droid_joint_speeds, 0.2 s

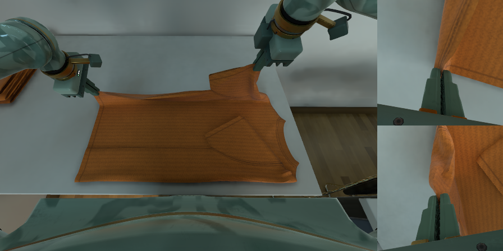R joints 104 47 -80 118 -136 116 -58, 498 -188 195, 25 0 -97, -97 0 -25, 3. L joints 77 66 -68 118 100 -101 -9, 498 314 88, 25 0 -97, -97 0 -25, 2. Torso joints 238. Base. Head 0 63. Camera 173 0 472, 45 0 -89, 0 -100 0

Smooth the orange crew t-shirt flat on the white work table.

[0.01, -0.13, -0.03, -0.20, -0.02, -0.04, -0.04, 0.96, 0.01, -0.06, 0.03, -0.22, 0.00, 0.02, -0.18, 0.98, 0.000, -0.048, -0.025, 0.00, 0.00, 0.00]
